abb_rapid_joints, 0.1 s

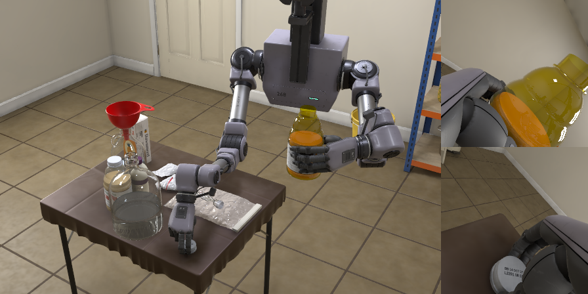R joints 42 -6 66 0 -71 -8, 697 -197 16, 0 1 -100, 98 18 0, 40, tips 15 20 125, 23 75 125, 5 74 125, -12 43 56, -28 40 51. L joints 63 13 78 77 -79 49, 685 140 439, -15 -98 -13, -99 16 -3, 81, tips 14 7 124, 24 -91 126, 5 -87 128, -15 -89 122, -37 -91 108. Torso joints 363. Base. Camera 1912 368 1146, -81 -30 -50, -34 94 -1
T_ROB_R: MoveAbsJ [41.7,-6.2,66.0,0.5,-71.3,-7.9], vmax, fine, tool0;
T_ROB_R: g_MoveTo 40.0;
T_ROB_R: Set_thumb [15.0,19.5,124.5];
T_ROB_R: Set_index [23.0,75.1,125.1];
T_ROB_R: Set_middle [5.0,74.0,125.0];
T_ROB_R: Set_ring [-11.8,42.7,55.9];
T_ROB_R: Set_little [-27.7,39.9,50.7];
T_ROB_L: MoveAbsJ [63.3,13.1,77.6,77.4,-79.2,48.6], vmax, fine, tool0;
T_ROB_L: g_MoveTo 80.8;
T_ROB_L: Set_thumb [13.9,7.0,124.2];
T_ROB_L: Set_index [24.5,-90.8,126.5];
T_ROB_L: Set_middle [5.0,-86.8,128.0];
T_ROB_L: Set_ring [-14.5,-89.2,122.4];
T_ROB_L: Set_little [-37.3,-90.9,108.3];
Set_torso [363.3];
Set_base [0.0,0.0,0.0];

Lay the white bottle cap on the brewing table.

T_ROB_R: MoveAbsJ [41.9,-6.2,65.8,0.5,-71.2,-7.9], vmax, fine, tool0;
T_ROB_R: g_MoveTo 25.0;
T_ROB_R: Set_thumb [16.0,28.5,122.5];
T_ROB_R: Set_index [23.0,70.1,124.1];
T_ROB_R: Set_middle [5.0,70.0,124.0];
T_ROB_R: Set_ring [-11.7,42.8,55.9];
T_ROB_R: Set_little [-27.5,40.0,50.7];
T_ROB_L: MoveAbsJ [63.5,13.0,77.4,77.3,-79.3,48.6], vmax, fine, tool0;
T_ROB_L: g_MoveTo 65.4;
T_ROB_L: Set_thumb [15.9,-27.6,126.9];
T_ROB_L: Set_index [26.5,-75.8,127.5];
T_ROB_L: Set_middle [6.0,-61.4,121.8];
T_ROB_L: Set_ring [-14.5,-86.0,122.3];
T_ROB_L: Set_little [-53.3,-87.8,106.4];
Set_base [0.1,-0.2,0.0];
